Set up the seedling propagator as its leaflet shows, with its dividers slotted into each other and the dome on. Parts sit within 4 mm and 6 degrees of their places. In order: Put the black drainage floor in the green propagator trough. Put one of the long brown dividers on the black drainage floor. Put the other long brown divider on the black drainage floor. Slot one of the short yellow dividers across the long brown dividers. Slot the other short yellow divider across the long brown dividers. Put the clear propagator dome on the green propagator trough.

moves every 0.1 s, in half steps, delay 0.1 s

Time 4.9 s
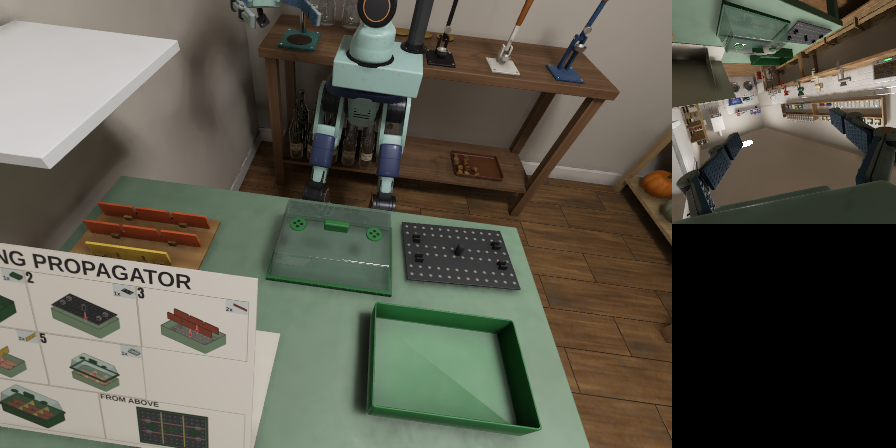C549 R480561439552515416584508553138e499483514

hold
B503502500
B511506500
B523513500
B534519500
B542524500
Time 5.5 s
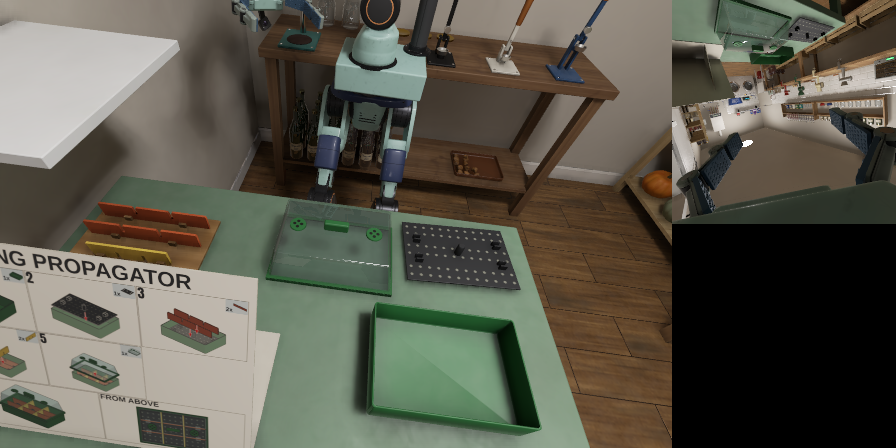C549 R483561432552514416584508553138e501483509

B549527500
B554530500
B555531500
B553530500
B551529500
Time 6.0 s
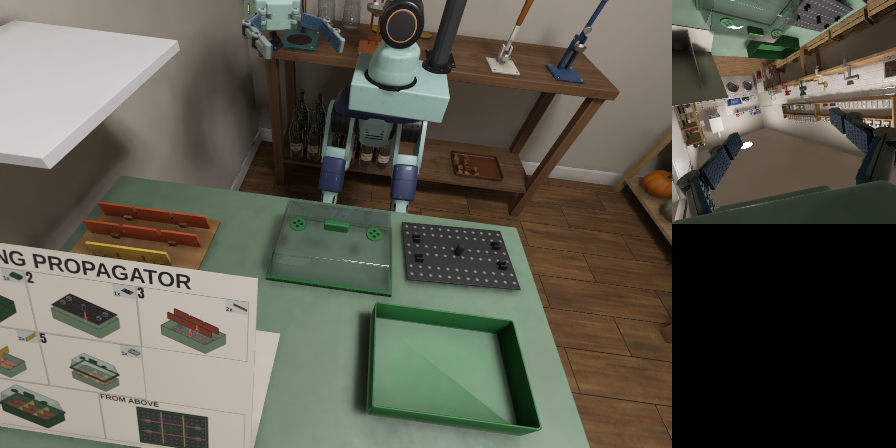C549 R493561402552514416584508553138e511483480

B545525500
B537521500
B528516500
B517509500
hold
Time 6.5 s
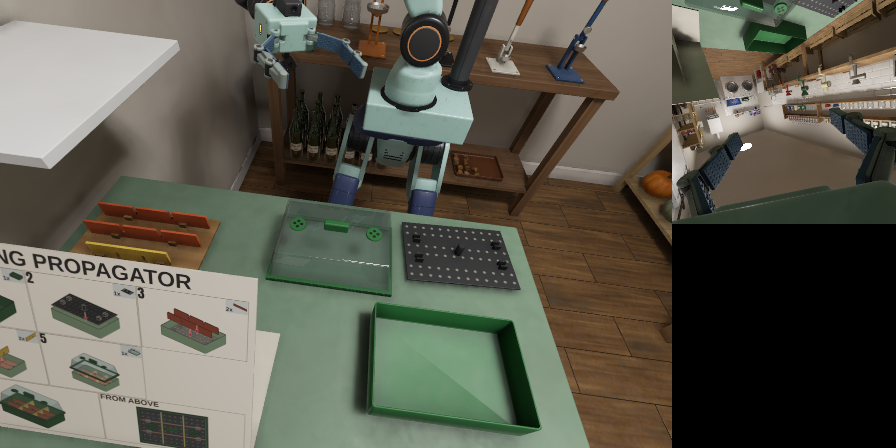C549 R502561379552515416584508554138e520483455

hold
hold
hold
hold
hold
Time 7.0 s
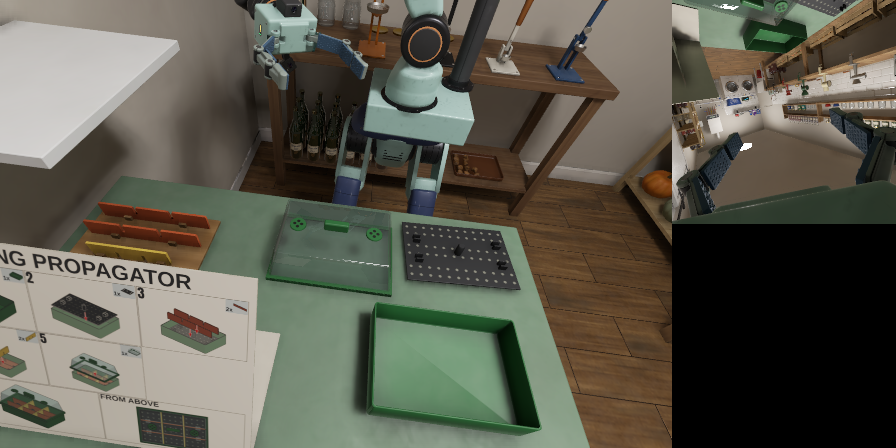C549 R501561379552515416584508553138e520483454

hold
R499502498502498499500
R496504495506496498500
R493506492510492498500
R491510487516490496500
R487514482522486496500e482508477
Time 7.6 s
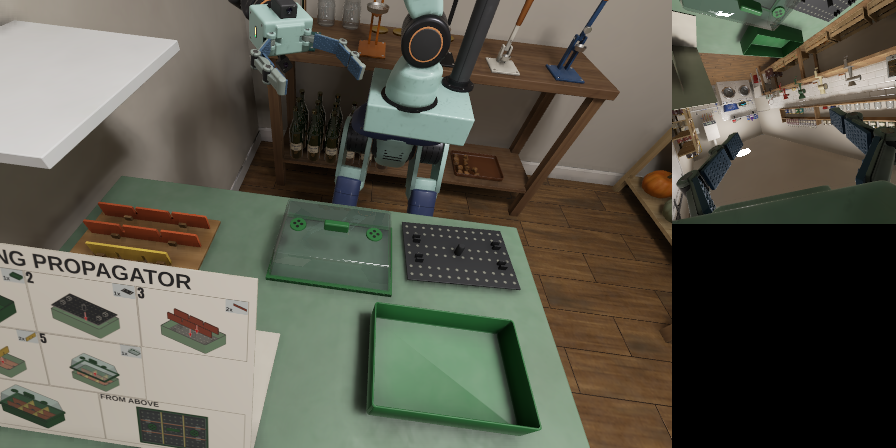C549 R500562378556519419582504558138e519484453

R482516477528484496500e481510469
R477520468535484497500e478512466
R473522463539486500500e479512461
R468524456542488503500e479514452
R465524447545492506500e481516445
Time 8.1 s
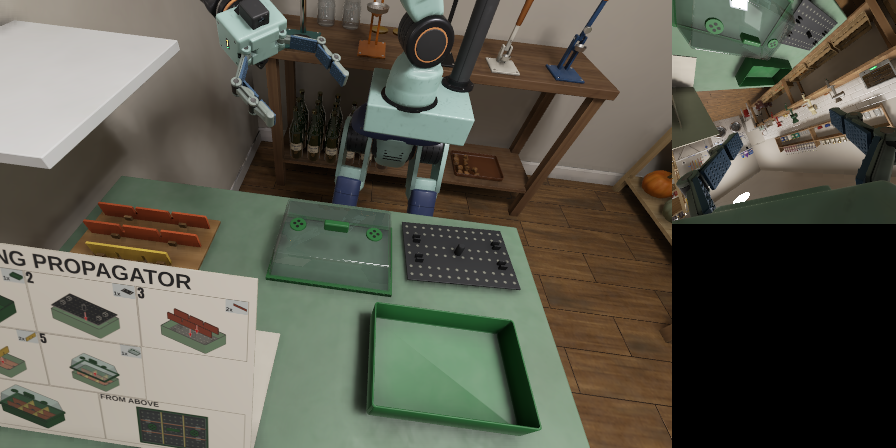C549 R494568370568540438572482567138e513487445

R461524438549496511500e485518439
R460520430549500516500e490520435
R460514419547506521500e496522429
R461508410544510526500
R467502403539514530500
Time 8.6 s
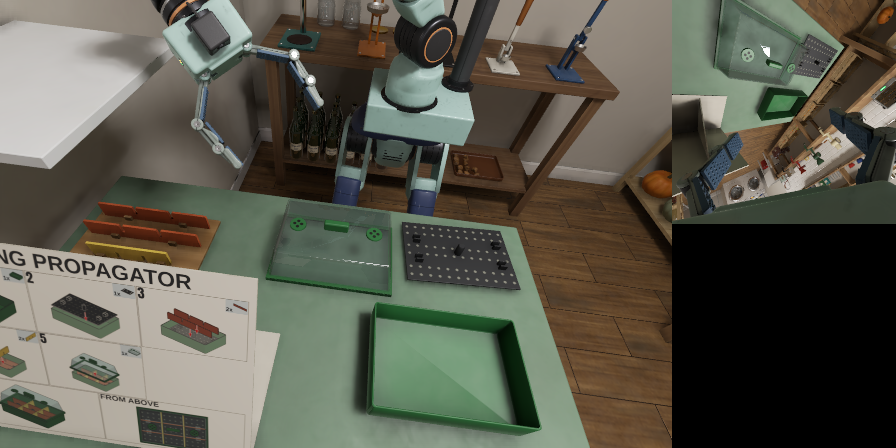C549 R485573354563568462574464557138e508493427

R473494397532518533500
R481486396526522533500
R490476395519524533500
R496470394512524532500
R505468402505522530500
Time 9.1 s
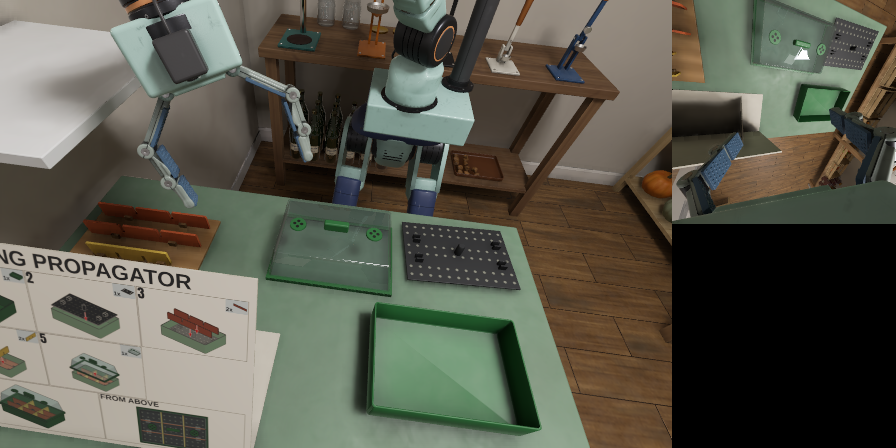C549 R478570323532593479592476531138e513500406

R511468412502522527500
R516466423499520524500
R515468434496516519500e525510475
R513474450495512515500
R509482467495508510500
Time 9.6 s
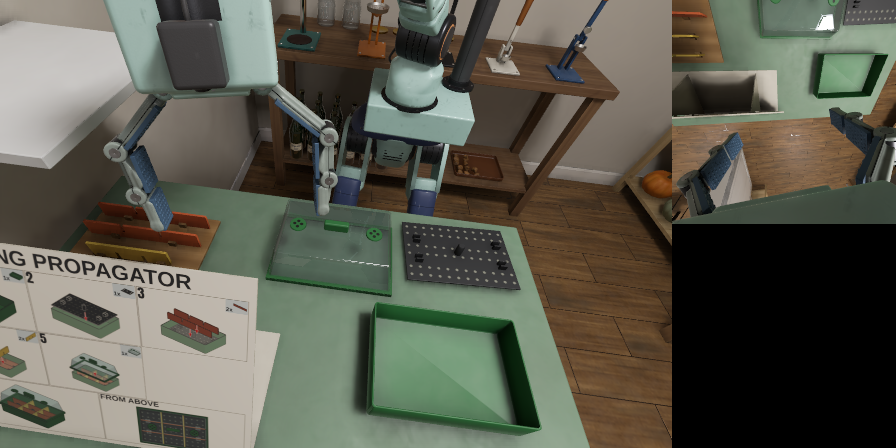C549 R481562302507597477599496514138e521505393

R508490482
hold
hold
R500500500
hold
R505502502
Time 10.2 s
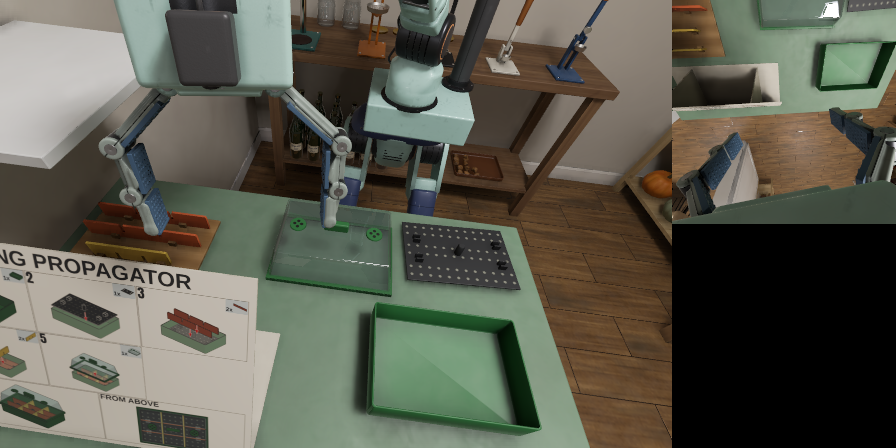C549 R482560299503597475599500511138e523506392

R522514513500494500500
R544528526498488501500
R563540540498482501500
R572546547498478501493
R577550550500476500500
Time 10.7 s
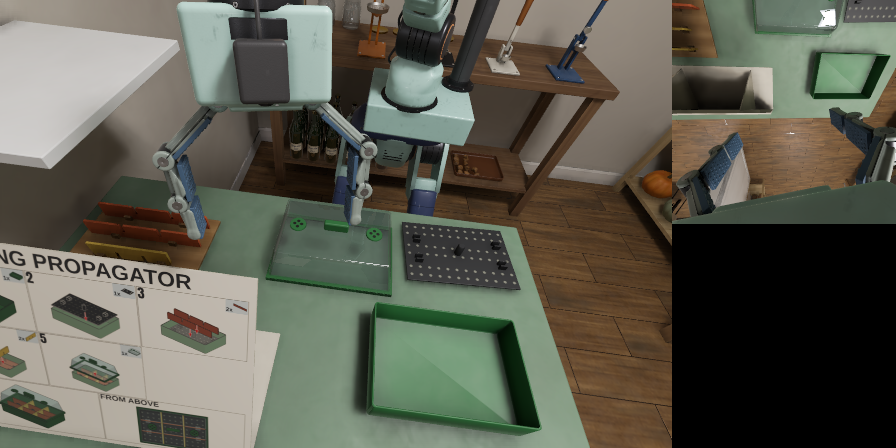C549 R491565304505597475598500520138e529496400

R581554550500474500477
R581554550499474498500
R581554550499474498477
R579554549499474498500
R579554549501474497472
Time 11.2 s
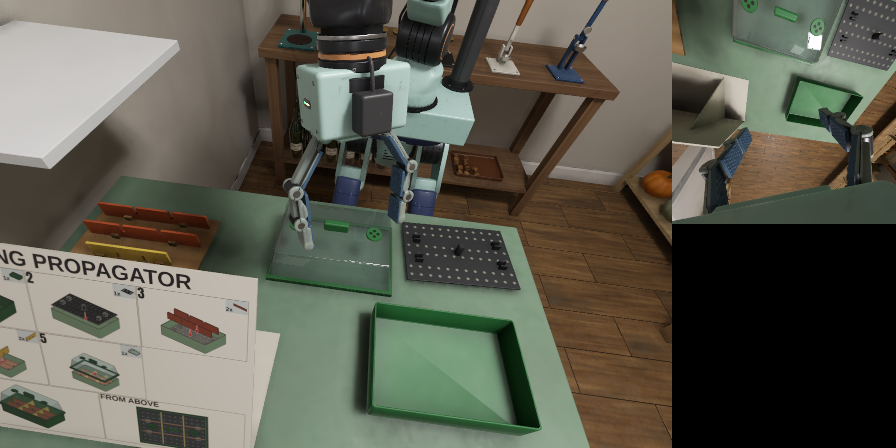C549 R510578316510596475592501540113e538486413

R578554547502474499500
R578554547500474500474
R581556548499474498500
R577554550499474498474
R580556551499472498500
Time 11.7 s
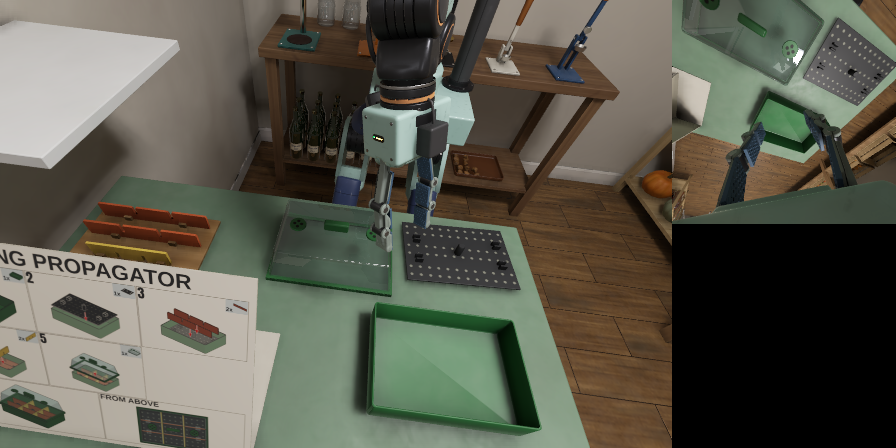C549 R534594331518596477578501563065e543482420

R579556549499474498500
R579556549499474498500
R579554549499474498500e497502497
R577552550499476498500
R573552549501476497500
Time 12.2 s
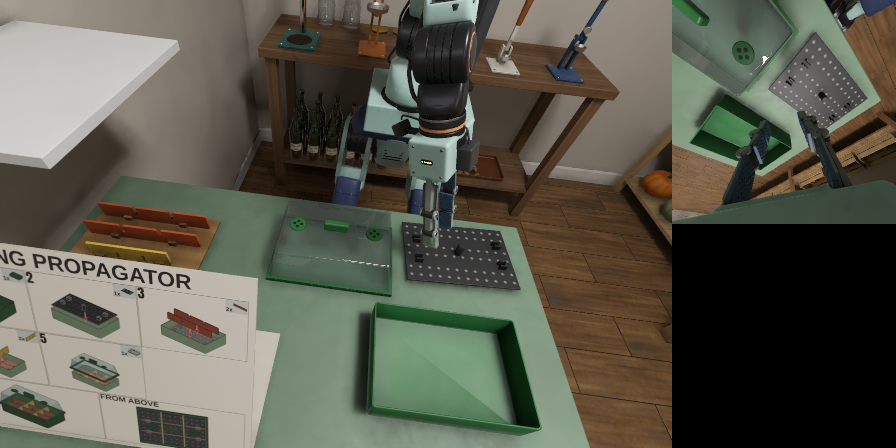C549 R553608343524595481561501579050e544481421

R572548547501478497500
R561542541499480498500
R543530528499486498500
R529520519499492498500
R517510511499494498500
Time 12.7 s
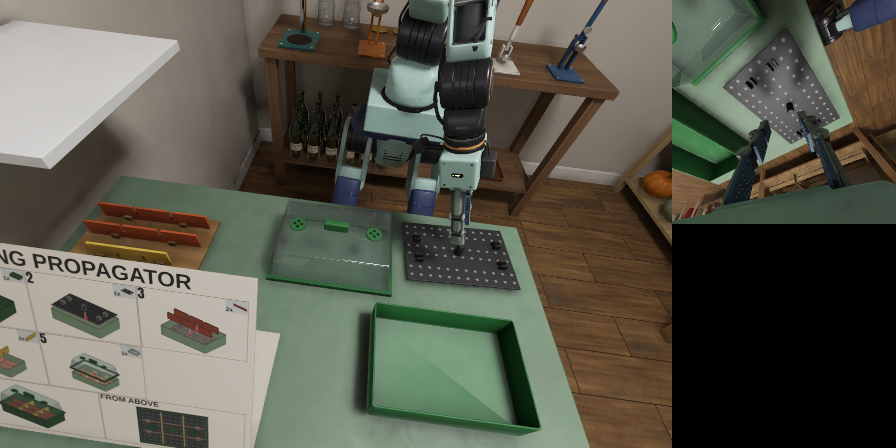C549 R572621356529595486543500590050e544483417

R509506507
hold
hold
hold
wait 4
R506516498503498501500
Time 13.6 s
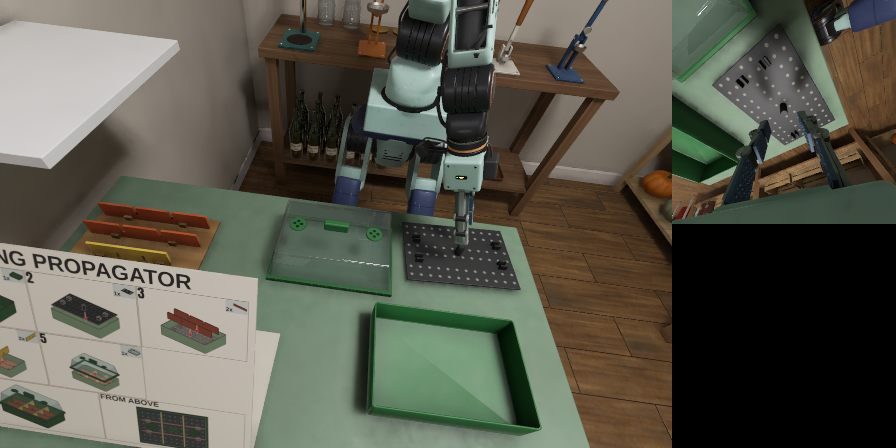C549 R575623358530594486541500591050e544483416

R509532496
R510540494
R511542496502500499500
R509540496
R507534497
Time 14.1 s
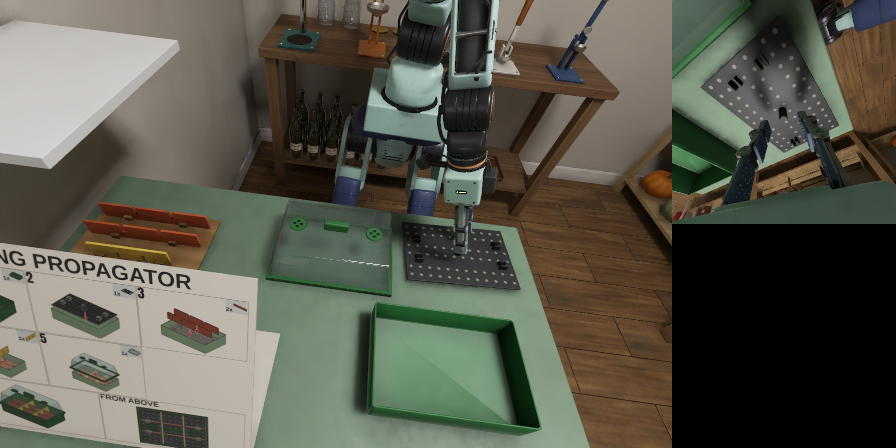C549 R577631357530595488540499592050e542488407

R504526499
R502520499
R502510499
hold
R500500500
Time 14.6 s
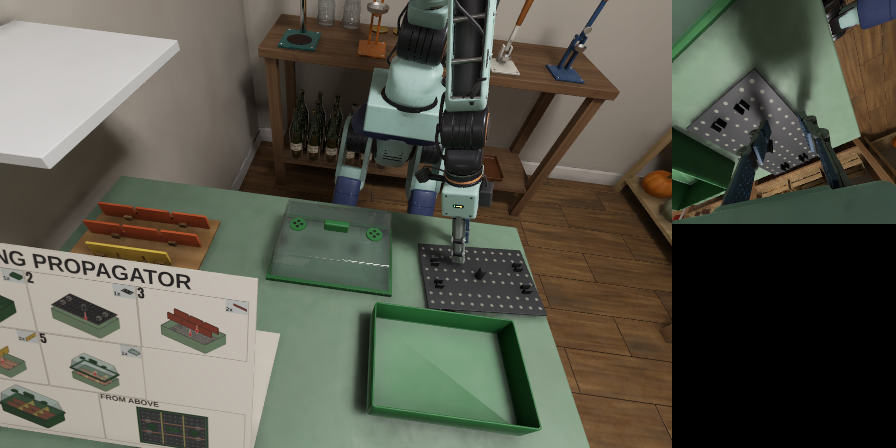C549 R578637357530595489540498592050e541492401

hold
hold
hold
R500488500
R500476500
R504466494500498500500
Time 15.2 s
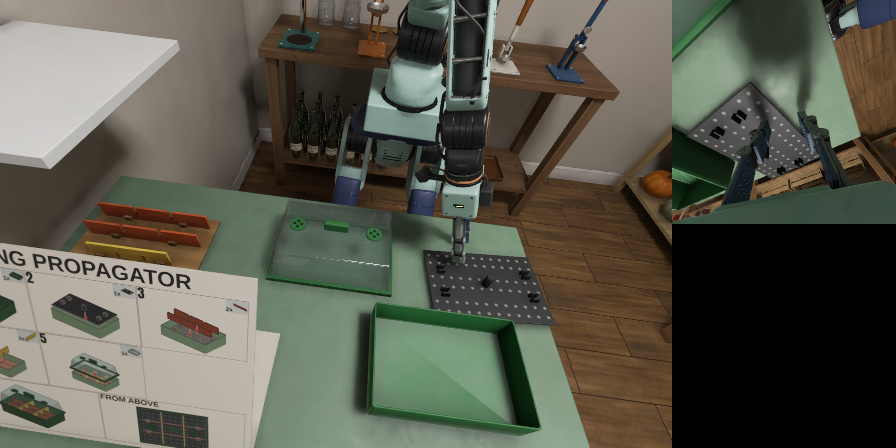C549 R578636356530595489540498592050e541491402

R507462484
R513464467500498500500
R520468452498498501500
R524472439498498501500
R525476441498496501500
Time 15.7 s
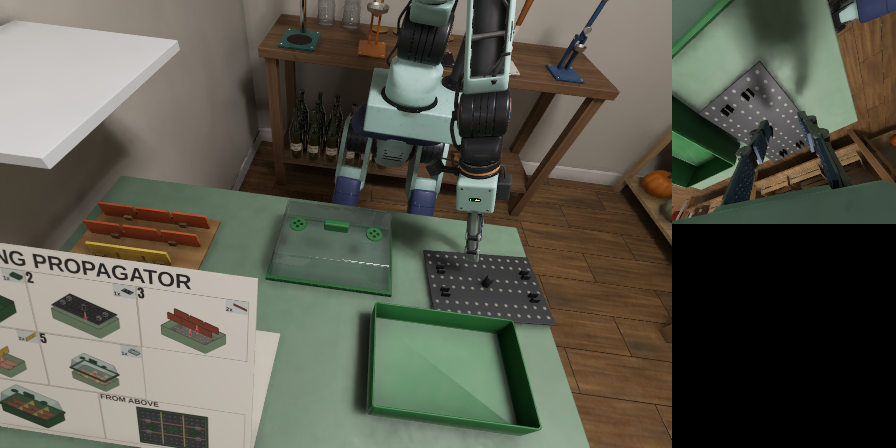C549 R581627350530595488539499592050e546488406

R520482452
R513490467
R509494479
R504496488
hold
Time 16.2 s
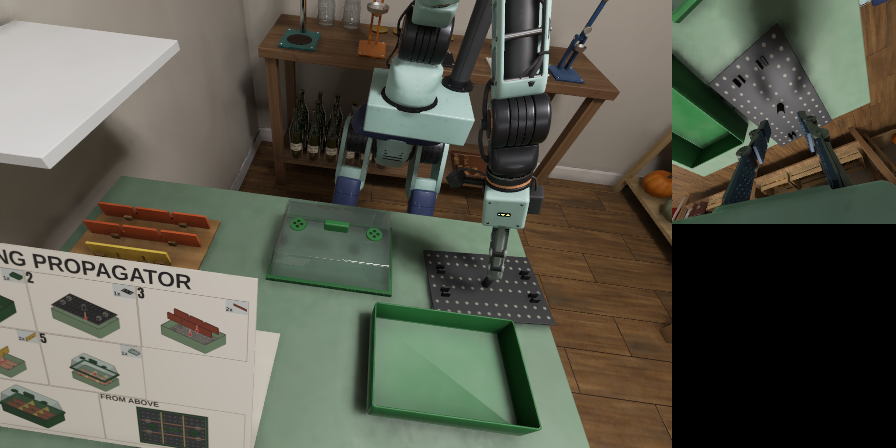C549 R585623338529595489537500593050e550490403

hold
hold
hold
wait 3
R502516499
R505532496
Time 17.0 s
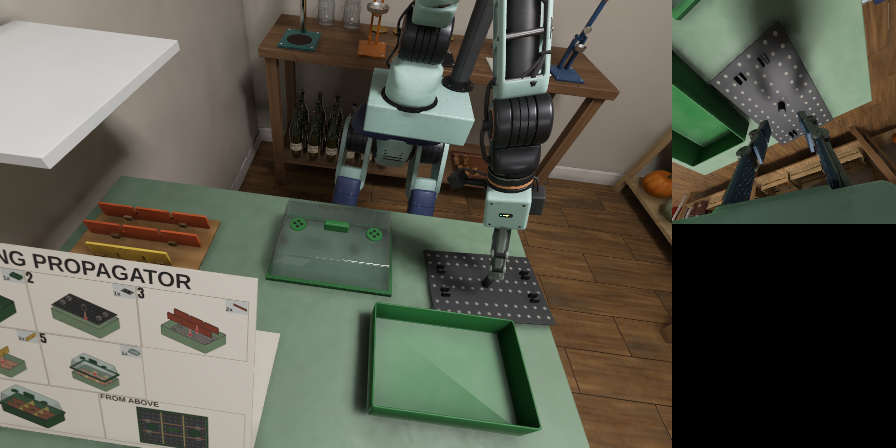C549 R586623338529595488537500593050e550490402

R507542495502500499500
R506544493
R505540496
R504534499
R504526499
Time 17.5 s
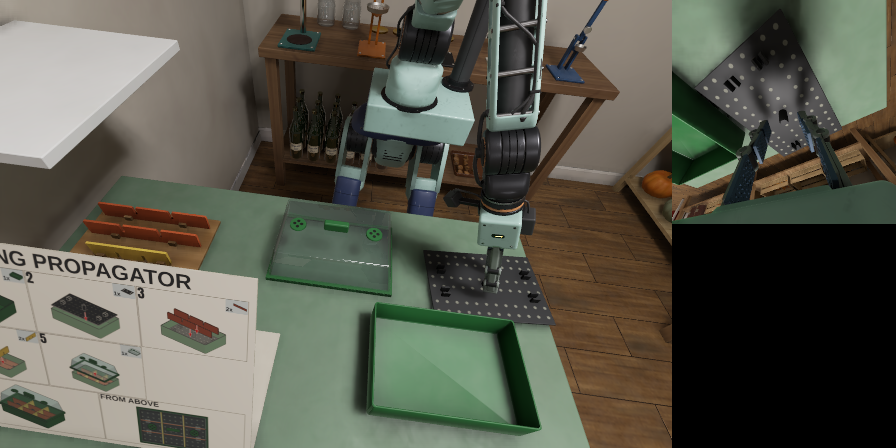C549 R587634337530595489537499593050e550495394

R504520499
R502510499
hold
hold
R500500500500500500460
R500500500500500500460
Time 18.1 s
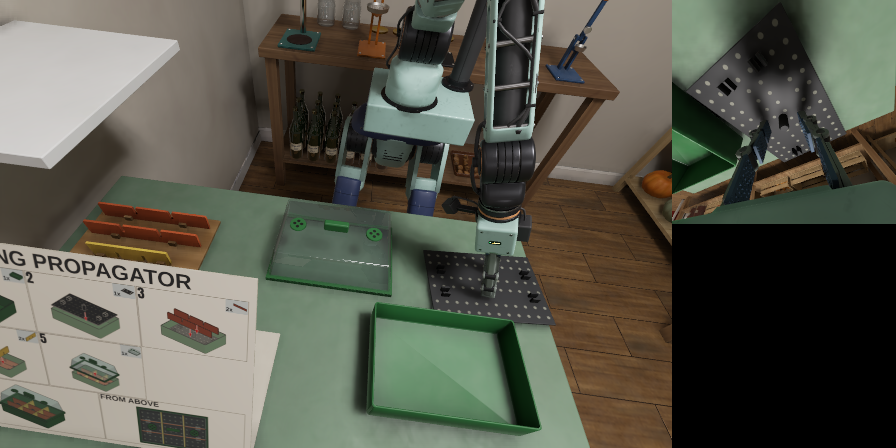C549 R588638336530595489537499593050e550498391

R500500500500500500460
R500500500500500500460
R500500500500500500468
hold
hold
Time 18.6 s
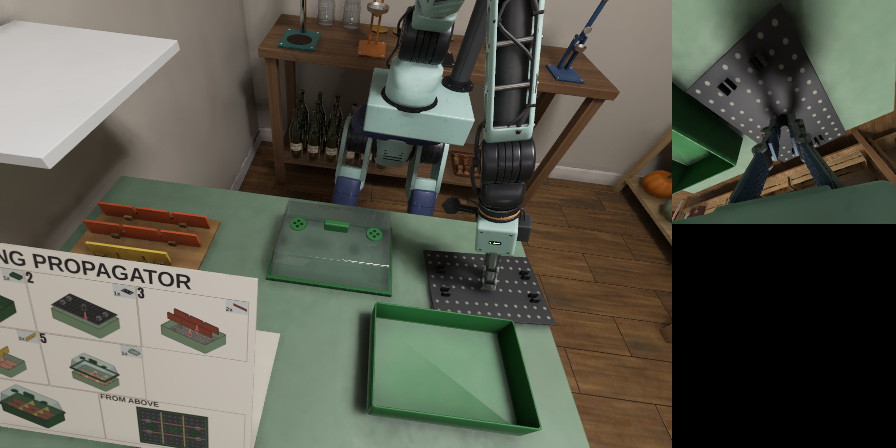C549 R588638336530595489537499593015e550498391

hold
hold
hold
R497488499
R494474496
R489456487e492482523
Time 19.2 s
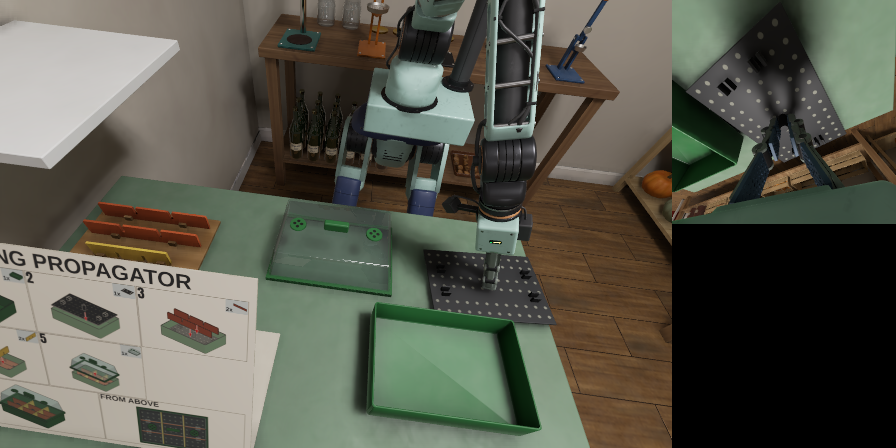C549 R588637336530595489537499593015e550498392

R481442479e489480528
R471430470e494478530
R466420462e495478532
R462416457e494482528
R460418457499500498500e493486522
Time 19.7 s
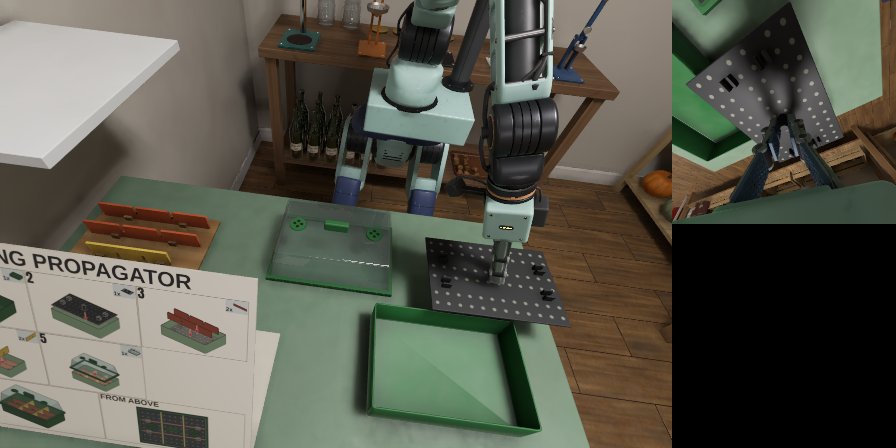C549 R581618329530595489537499593015e548492399

R462420457e494490517
R461420455
R458430452500502500500
R455448451500504500500
R454484453498506501500
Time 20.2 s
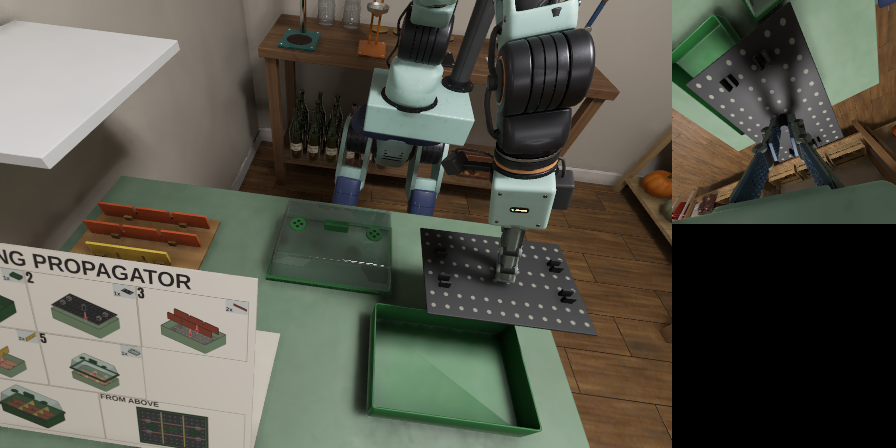C549 R569598316530595489538499592015e546490403

R452518459497506499500
R450550466497506499500
R451568474498506501500
R454570481498504501500
R457562484498504501500
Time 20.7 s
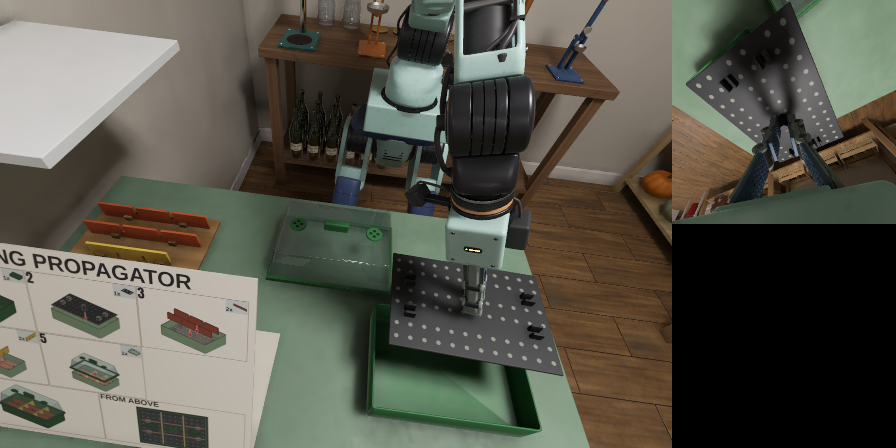C549 R558606307530595487542499591015e541497394

R466546490
R476530494500502500500
R486516497
R492508497
hold
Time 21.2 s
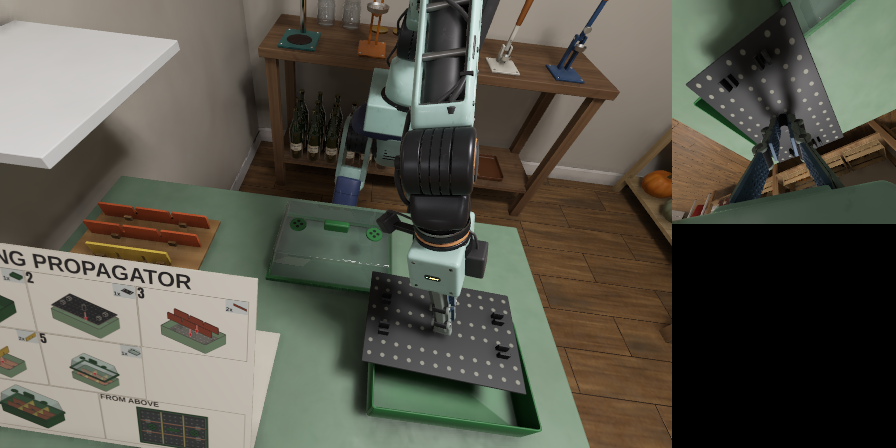C549 R550618304530594486544499590015e536503389

hold
hold
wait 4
R503498492503498503500
R508498482506496504500
R515500473508496505500
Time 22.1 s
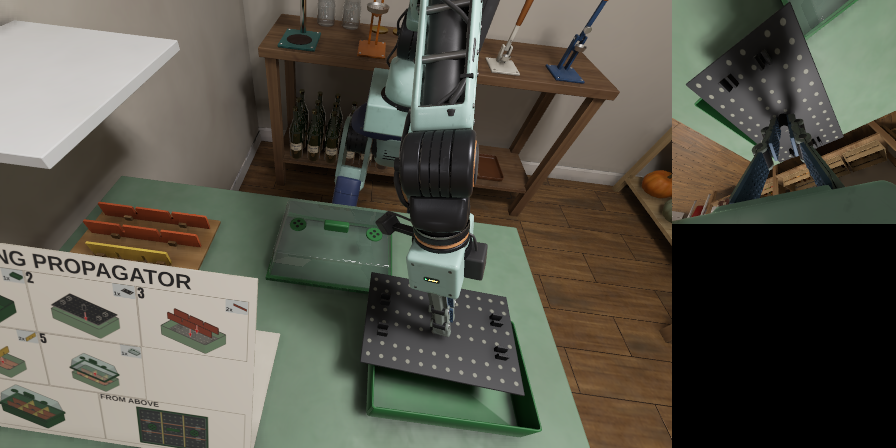C549 R549618304529595486544499590015e537504388

R515500466511494506500
R517498466511494506500
R515498471509494507500
R511498479506496504500
R507500484505498502500
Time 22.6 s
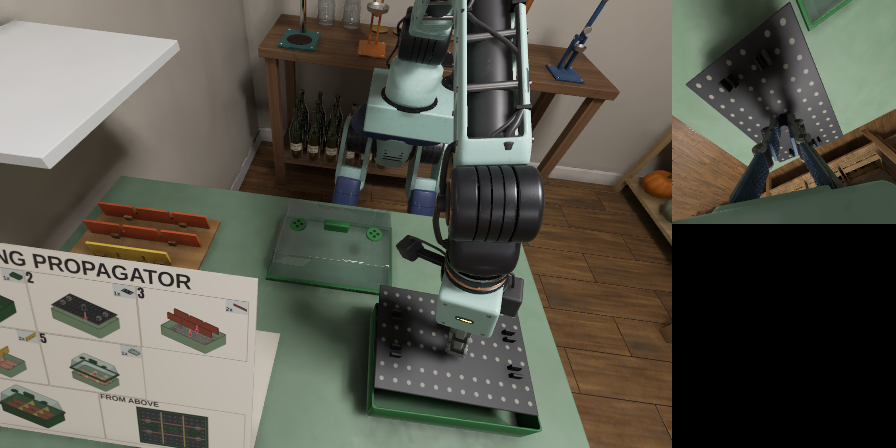C549 R553618296524597497540493592015e543514378

R502508493
R501514497
R502516499
R503516497
R502514495
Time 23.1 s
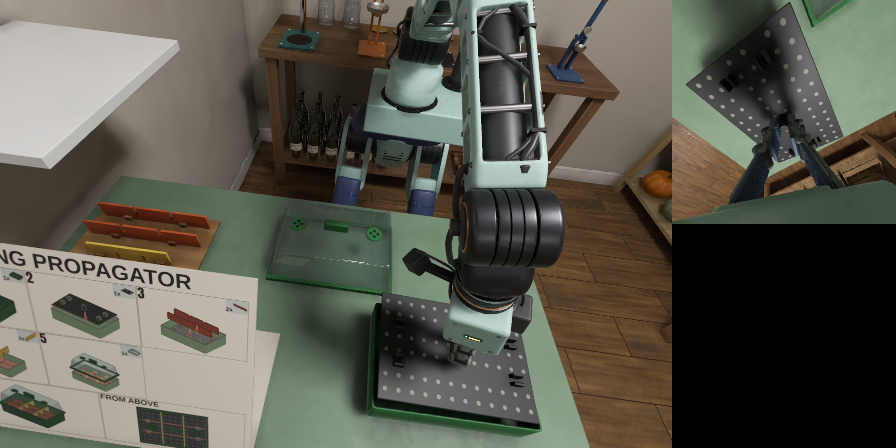C549 R554620293522597500539491592015e544518375

R502514495
R501518497497500499500
R500522500495500498500
R501526502494500496500
R501528502492500497500
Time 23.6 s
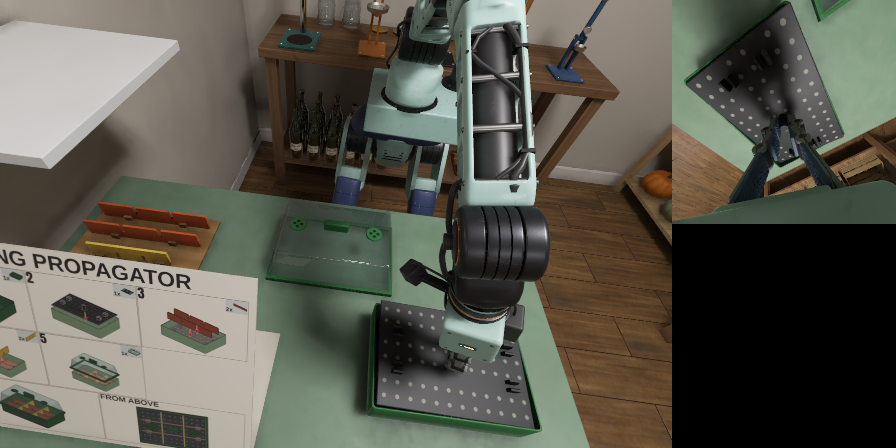C549 R555625293523597499538492592015e543520374

R499530503490500495500
R497528503490500495500
R497528503492500495500e474500506
R497526503492500497500
R495518504494500496500
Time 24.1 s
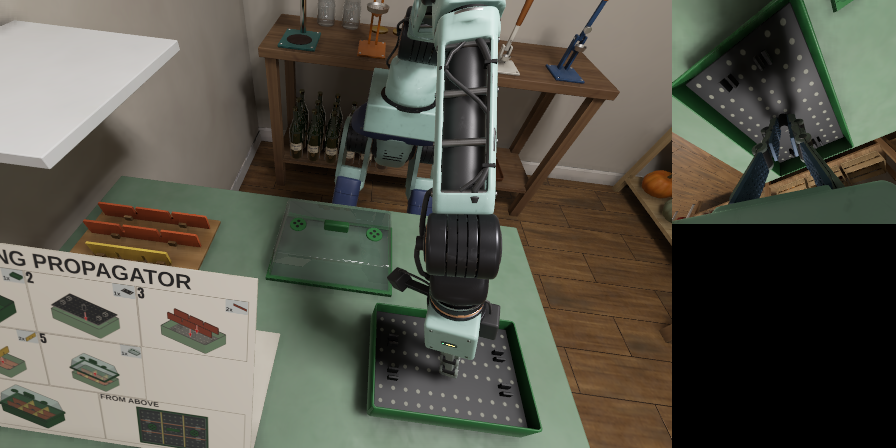C549 R555634293528596491538498593015e539520375

R497512503495500498500
R499508503
R500506500
hold
hold
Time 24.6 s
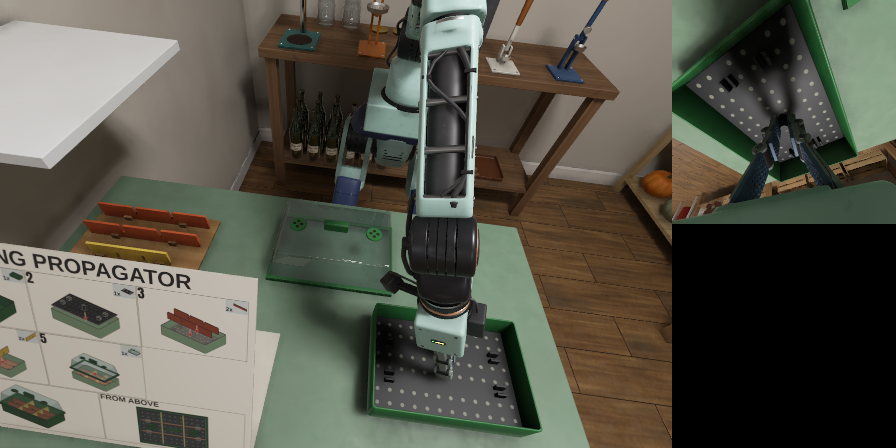C549 R554637294529595487538501593015e536520375

hold
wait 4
R500504500500500500517
hold
hold
hold
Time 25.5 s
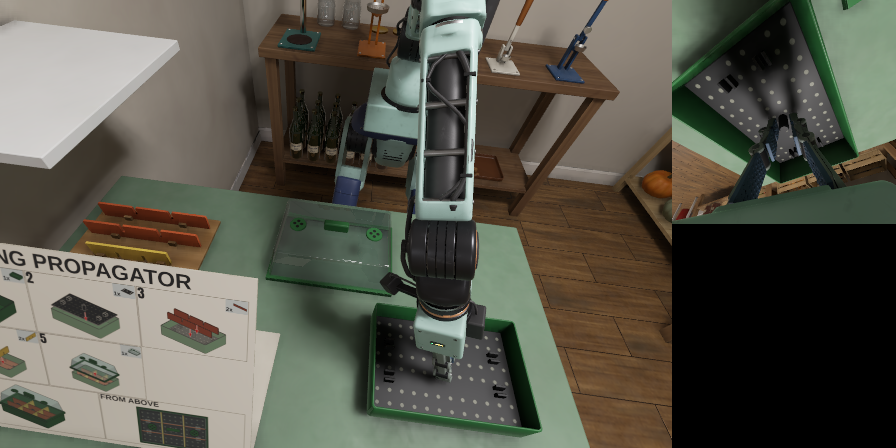C549 R554638294529595488538500593027e536520375

hold
hold
R500484500
R500470500
R498458501
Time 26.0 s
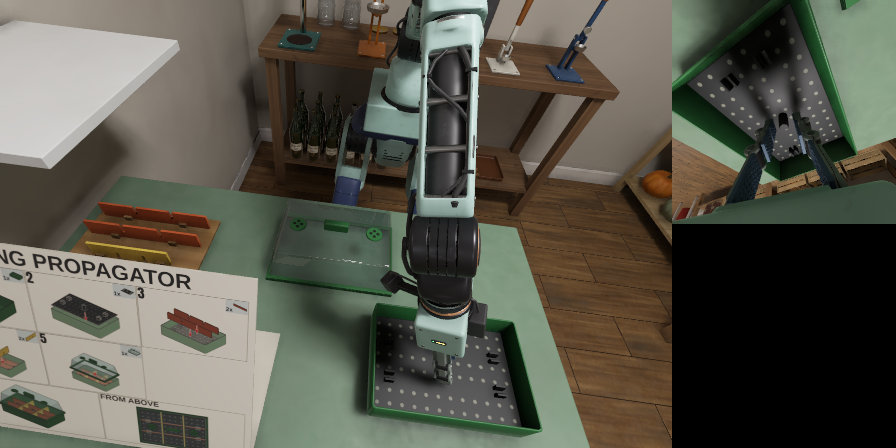C549 R554635294529595488538500593032e536520375

R497454503
R484452508501500504500
R465456516503498507500
R442466527504496511500
R421474535508496514500
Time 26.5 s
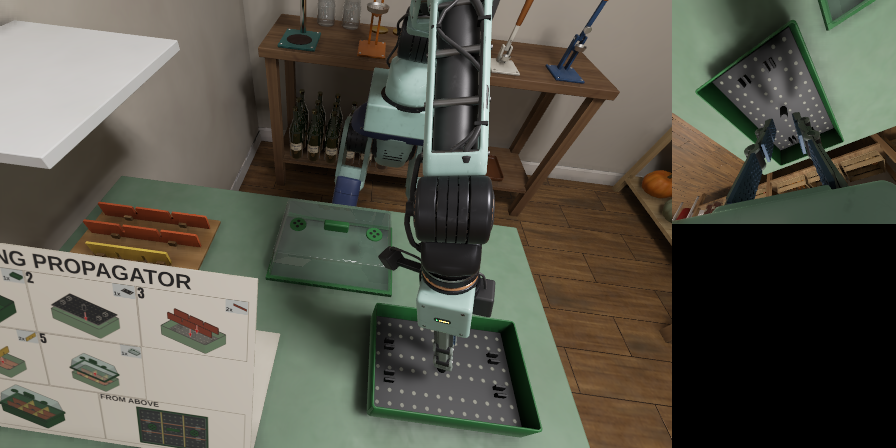C549 R549624296526596489537501593032e537513380

R411482541508496516500
R404484541507494519500
R401488544508494521500
R399488543509494522500
R401492543508494521500e487490516
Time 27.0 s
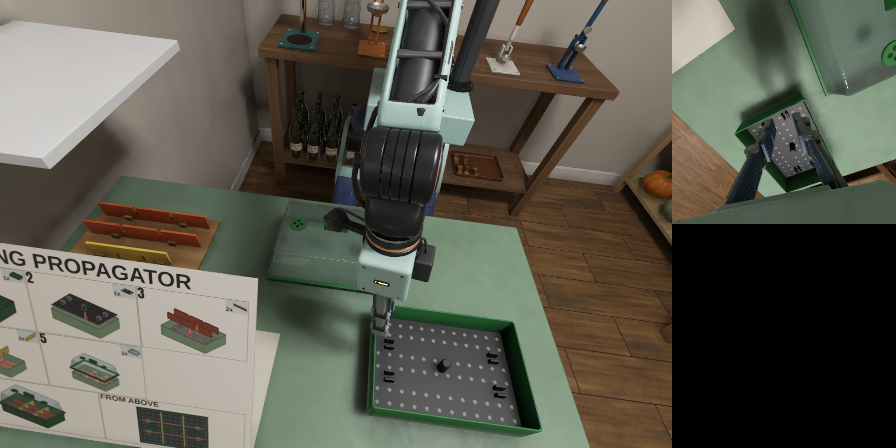C549 R526619306512599495533501594032e535507385

R401492543508494521500e486490514
R401494543508496521500e492492512
R401498543507496523500e493494509
R399500543507496523500
R399498543506494521500
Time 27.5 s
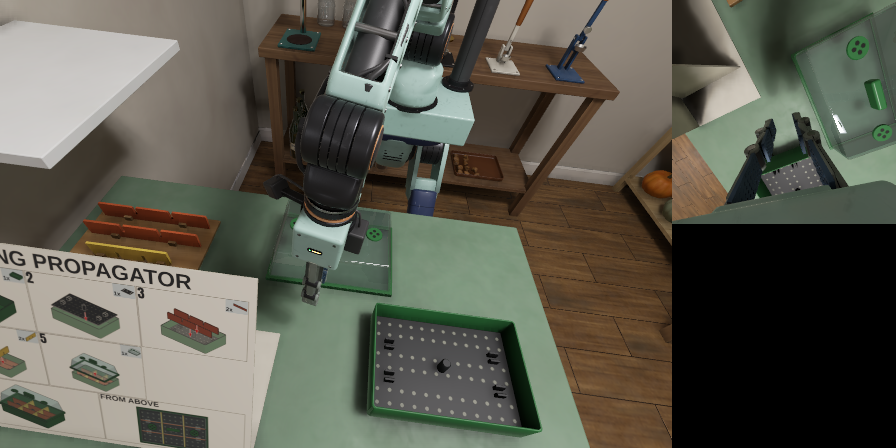C549 R496617319491600502527501596032e532504389

R399500543506494521500
R399502545506496521500
R401504543506496521500
R401504543506496521503
R399504545504494522503
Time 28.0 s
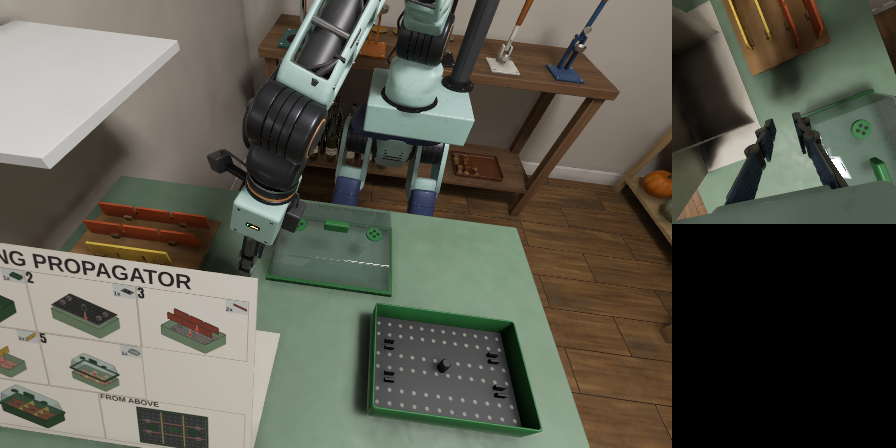C549 R469617331472596506522500597032e529504390

R401504544504494522500
R403506544504496522500
R399508545504496522500
R402506546503496520500e477512500
R402506546503496520500
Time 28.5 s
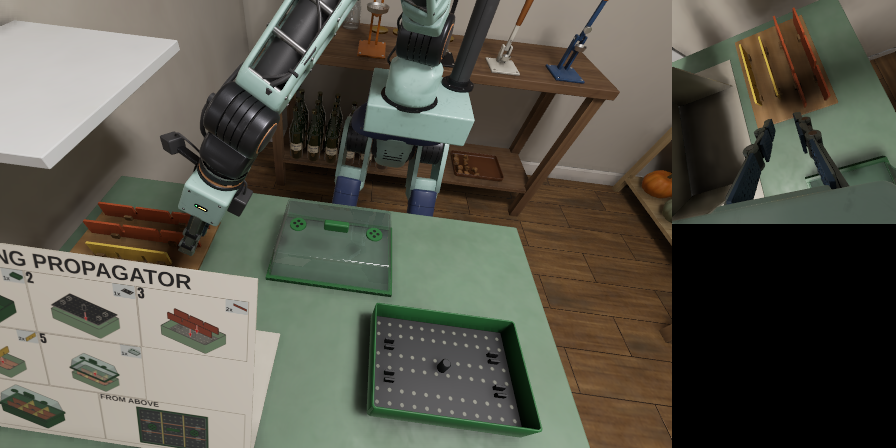C549 R442619343454588508518500598035e525507390

R402508546503494518500
R406506545503494518500
R412504545503496518500
R424504538501496515500
R442502529500498511500
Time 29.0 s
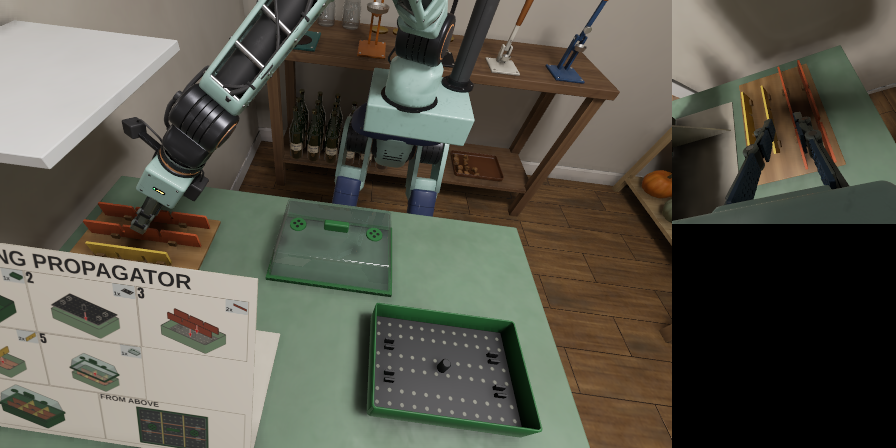C549 R419620354441581508514500599035e518511389

R460500520499498509500
R478500510
R488502507501500504500
hold
hold
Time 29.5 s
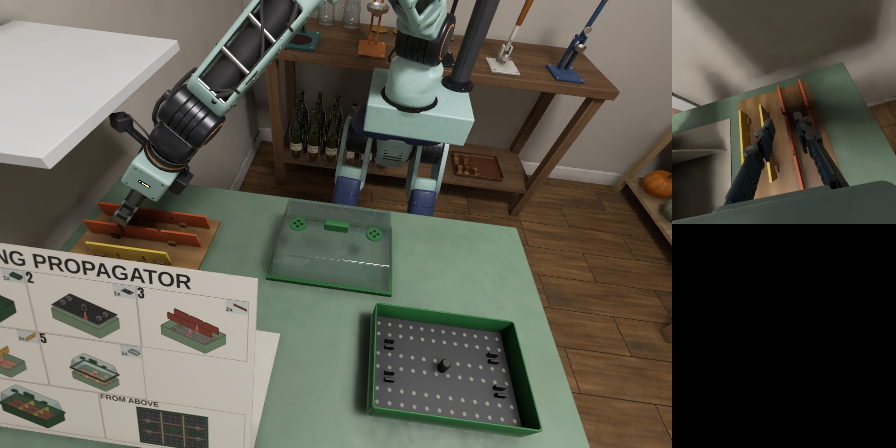C549 R409621359436577508512500599035e516514388

hold
hold
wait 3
R496516500
R492532501
R490542502
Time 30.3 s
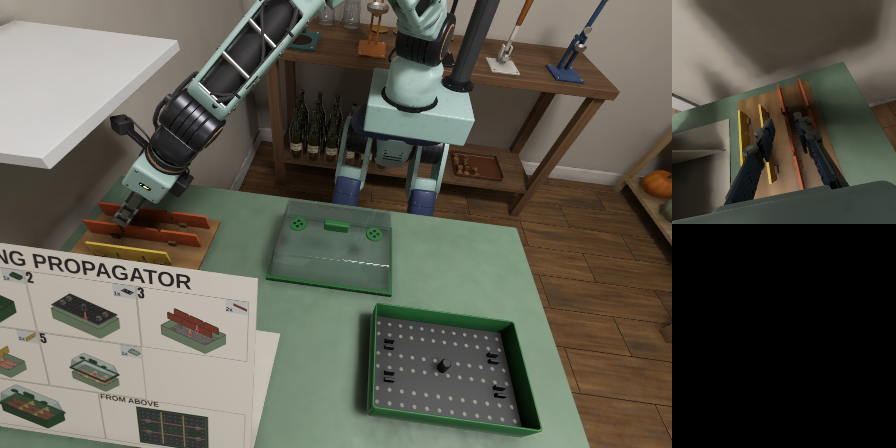C549 R408623359436576508512500599035e516515388

R491542504499498498500
R491540504
R488532502
R491524499
R494518500
